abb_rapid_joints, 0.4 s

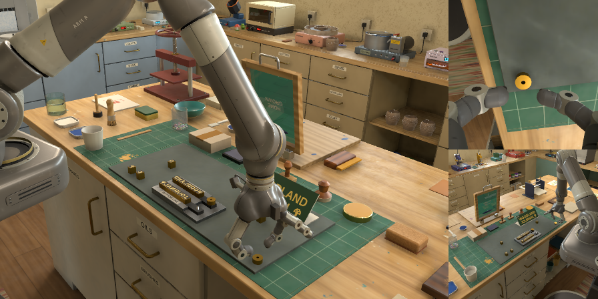R joints 32 47 -23 107 27 36 -67, 403 -408 48, 4 -1 -100, 93 -37 4, 34, tips 0 -30 158, 30 125 157, 0 27 160, -30 125 157. Torso joints 878. Base. Camera -332 -832 693, 74 53 -42, 59 -81 2
MoveAbsJ [32.2,47.3,-22.8,106.9,27.1,36.1,-67.0], vmax, fine, tool0;
g_MoveTo 34.3;
Set_thumb [0.0,-30.2,158.0];
Set_index [30.3,125.0,156.7];
Set_middle [0.0,27.4,160.3];
Set_ring [-30.3,124.9,156.6];
Set_torso [877.6];
Set_base [0.0,0.0,0.0];

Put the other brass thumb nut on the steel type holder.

MoveAbsJ [32.3,49.1,-22.1,106.3,28.0,34.5,-66.4], vmax, fine, tool0;
g_MoveTo 34.1;
Set_thumb [0.0,-29.7,158.0];
Set_middle [0.0,27.7,160.4];
Set_ring [-30.3,125.0,156.5];
